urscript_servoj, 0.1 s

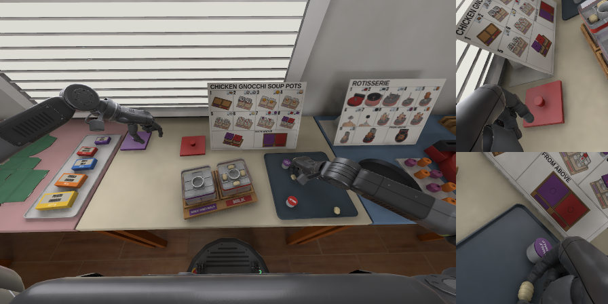R joints 25 70 -48 122 36 -51 44, 396 -284 19, 0 0 -100, 97 23 0, 11, tips 15 28 125, 15 65 126, 6 43 74, -10 40 66, -22 39 59. L joints 79 65 -77 94 106 -60 -38, 488 290 162, 1 0 -100, -50 87 -1, 33, tips 15 -13 124, 15 -80 125, 6 -43 74, -10 -41 66, -21 -39 60. Torso joints 303. Base. Head -1 50. Camera 84 0 587, 62 -1 -79, -1 -100 0
servoj([0.4286, 1.2262, -0.8401, 2.1368, 0.6309, -0.8939, 0.7724]) # right
rq_move(225) # right
set_thumb([0.015, 0.028, 0.125]) # right
set_index([0.015, 0.065, 0.126]) # right
set_middle([0.006, 0.043, 0.074]) # right
set_ring([-0.010, 0.040, 0.066]) # right
set_little([-0.022, 0.039, 0.059]) # right
servoj([1.3731, 1.1405, -1.3425, 1.6407, 1.8552, -1.0497, -0.6622]) # left
rq_move(167) # left
set_thumb([0.015, -0.013, 0.124]) # left
set_index([0.015, -0.080, 0.125]) # left
set_middle([0.006, -0.043, 0.074]) # left
set_ring([-0.010, -0.041, 0.066]) # left
set_little([-0.021, -0.039, 0.060]) # left
set_torso([0.303])
set_base([0.000, 0.000, 0.0000])
set_head([-0.0095, 0.8732])

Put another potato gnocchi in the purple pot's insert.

servoj([0.4304, 1.2257, -0.8401, 2.1367, 0.6338, -0.8963, 0.7707]) # right
rq_move(255) # right
set_thumb([0.016, 0.035, 0.123]) # right
set_index([0.016, 0.059, 0.124]) # right
set_middle([0.006, 0.044, 0.071]) # right
set_ring([-0.010, 0.041, 0.063]) # right
set_little([-0.021, 0.039, 0.057]) # right
rq_move(166) # left
set_index([0.015, -0.081, 0.125]) # left
set_middle([0.006, -0.044, 0.073]) # left
